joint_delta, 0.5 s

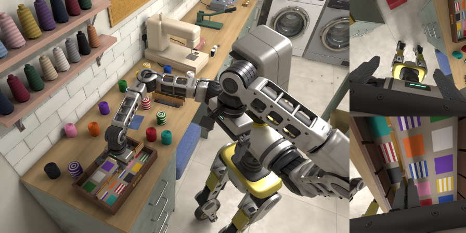R joints 94 46 -105 90 -87 78 12, 490 -244 86, 1 0 -100, 52 -85 0, 3. L joints 157 26 -102 92 -29 106 -111, 266 82 483, 0 0 -100, 0 -100 0, 110. Torso joints 466. Base. Camera 581 379 993, -34 -61 -71, -88 48 1

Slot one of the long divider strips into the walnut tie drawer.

R484493494490494490499498 L500500500499500501499500 B500500500
